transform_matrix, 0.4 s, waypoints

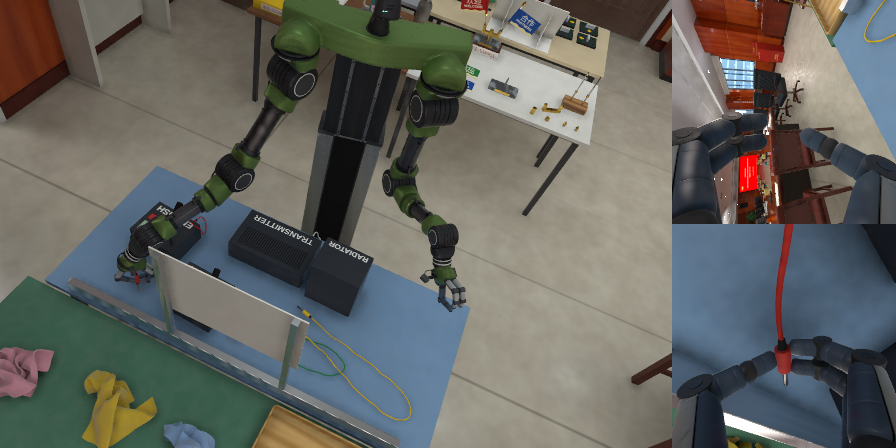R 537 -610 31, 3 5 -100, -47 88 3, 10, tips 0 -14 128, 12 13 130, -12 13 130. L 530 431 288, 88 41 -26, -24 -11 -97, 32, tips 0 25 130, 12 -24 131, -12 -24 130. Base. Camera 1366 -36 1631, -62 3 -78, -16 97 16
right matrix: -0.883 -0.468 0.031 0.537 -0.466 0.884 0.046 -0.610 -0.049 0.026 -0.998 0.031; gripper: 0.010; thumb: 0.000 -0.014 0.128; index: 0.012 0.013 0.130; middle: -0.012 0.013 0.130
left matrix: 0.422 -0.236 0.875 0.530 -0.906 -0.110 0.408 0.431 0.000 -0.966 -0.260 0.288; gripper: 0.032; thumb: 0.000 0.025 0.130; index: 0.012 -0.024 0.131; middle: -0.012 -0.024 0.130
base: 0.000 0.000 0.000

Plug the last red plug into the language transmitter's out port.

right matrix: -0.920 -0.369 0.128 0.531 -0.368 0.929 0.038 -0.617 -0.133 -0.012 -0.991 0.093; gripper: 0.000; thumb: 0.000 -0.004 0.123; index: 0.012 0.005 0.126; middle: -0.012 0.004 0.126
left matrix: 0.422 -0.235 0.875 0.530 -0.906 -0.109 0.408 0.431 0.000 -0.966 -0.260 0.288; middle: -0.012 -0.024 0.131
